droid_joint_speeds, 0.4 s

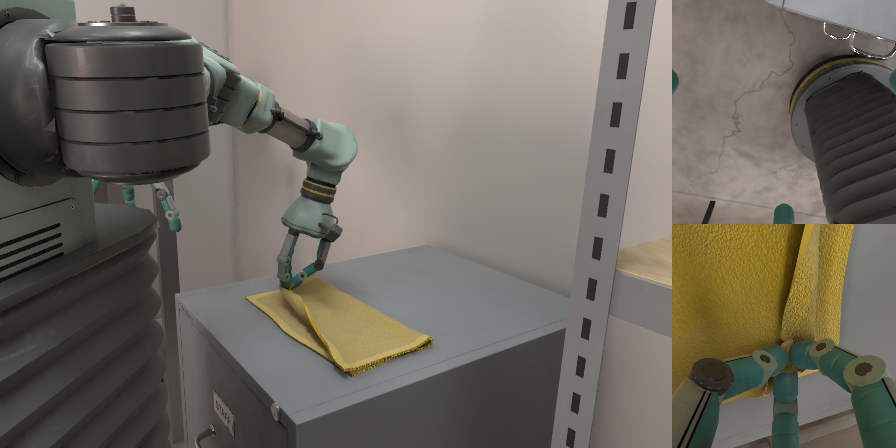R joints 94 -23 122 66 50 96 10, 576 -170 44, -15 26 -95, -17 95 28, 4, tips 0 -5 147, 10 7 147, -10 7 146. L joints 99 24 -98 103 -115 102 -44, 475 77 160, 0 0 -100, 0 -100 0, 142, tips 0 82 147, 71 -41 147, -71 -41 147. Torso joints 259. Camera -316 -441 394, 94 20 -26, 21 -98 1

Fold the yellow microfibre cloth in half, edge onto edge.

[0.00, 0.00, 0.00, 0.00, 0.00, 0.00, 0.00, 0.79, 0.000, -0.113, 0.050, 0.113, 0.064, 0.076, -0.110, 0.063, 0.071, 0.00, 0.00, 0.00, 0.00, 0.00, 0.00, 0.00, 0.00, 0.000, 0.000, 0.000, 0.000, 0.000, 0.000, 0.000, 0.000, 0.000, 0.000]
